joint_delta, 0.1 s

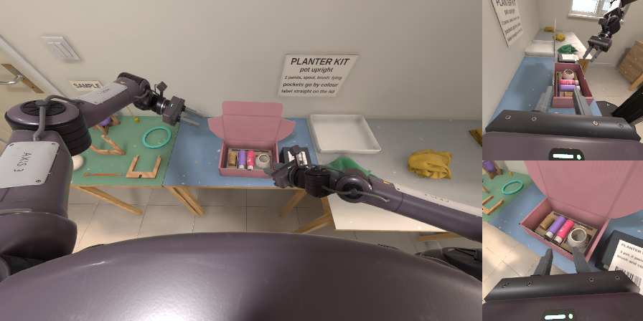R joints 29 72 -66 132 -16 -32 74, 426 -117 140, 58 45 -68, 56 -83 -6, 39. L joints 84 31 -111 38 -51 82 20, 609 176 213, -14 -91 -38, -99 15 1, 40. Torso joints 768. Base. Head 0 58. Camera 125 0 685, 52 0 -85, 0 -100 0

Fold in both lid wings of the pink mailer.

R504570519435522717430500 L480499559489489430510500 B500500500
